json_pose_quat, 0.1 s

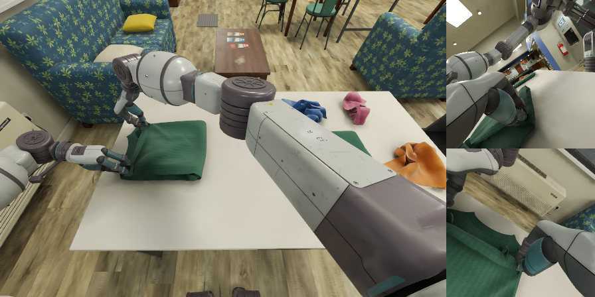R 731 362 845, 0 -26 -97, 1 97 -26, 0, tips 22 45 154, 30 65 155, 5 63 155. L 498 361 848, 0 -58 -82, 0 82 -58, 0, tips 21 -48 154, 30 -66 156, 6 -65 154. Base. Head 0 55. Camera 193 0 1421, 57 0 -82, 0 -100 0
{"right": {"position": [0.731, 0.362, 0.845], "rotation": [0.001, 0.003, 0.991, -0.131], "gripper": 0.000, "thumb": [0.022, 0.045, 0.154], "index": [0.030, 0.065, 0.155], "middle": [0.005, 0.063, 0.155]}, "left": {"position": [0.498, 0.361, 0.848], "rotation": [0.000, -0.002, 0.953, -0.304], "gripper": 0.000, "thumb": [0.021, -0.048, 0.154], "index": [0.030, -0.066, 0.156], "middle": [0.006, -0.065, 0.154]}, "base": [0.000, 0.000, 0.000], "head": [-0.001, 0.961]}

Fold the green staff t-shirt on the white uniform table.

{"right": {"position": [0.731, 0.365, 0.839], "rotation": [0.002, 0.002, 0.991, -0.131], "thumb": [0.024, 0.065, 0.147], "index": [0.029, 0.052, 0.151], "middle": [0.006, 0.056, 0.152]}, "left": {"position": [0.498, 0.365, 0.843], "rotation": [0.001, -0.002, 0.953, -0.303], "thumb": [0.023, -0.068, 0.147], "index": [0.029, -0.050, 0.149], "middle": [0.006, -0.060, 0.152]}, "head": [-0.001, 0.959]}
